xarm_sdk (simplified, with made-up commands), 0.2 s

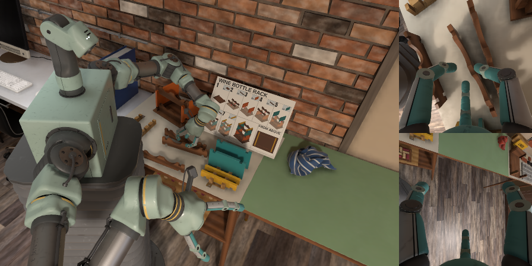R 408 -307 397, 61 26 -75, 56 -81 18, 142, tips 0 -82 147, 71 41 147, -71 41 147. L 353 353 78, -42 18 -89, 40 92 -1, 39, tips 0 27 146, 24 -14 146, -24 -14 147. Base. Camera 323 -710 1020, 7 76 -64, 100 -4 6
right.set_servo_cartesian([407.6, -307.1, 396.8, 166.6, -39.8, 43.6])
right.set_gripper_position(850)
right.move_thumb(0.0, -81.8, 146.7)
right.move_index(70.7, 40.8, 146.7)
right.move_middle(-70.7, 40.8, 146.7)
left.set_servo_cartesian([352.8, 353.1, 77.9, -179.6, -27.2, 156.1])
left.set_gripper_position(235)
left.move_thumb(0.0, 27.3, 146.5)
left.move_index(24.2, -13.6, 146.0)
left.move_middle(-24.3, -13.6, 146.9)
base.move(0.0, 0.0, 0.0)

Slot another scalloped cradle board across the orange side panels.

right.set_servo_cartesian([407.6, -307.1, 396.8, 166.6, -39.9, 43.7])
left.set_servo_cartesian([353.8, 353.9, 67.3, -179.9, -27.0, 156.5])
left.set_gripper_position(233)
left.move_thumb(0.0, 27.2, 146.4)
left.move_index(24.5, -13.7, 146.1)
left.move_middle(-24.2, -13.5, 147.0)
base.move(0.1, -0.1, 0.0)
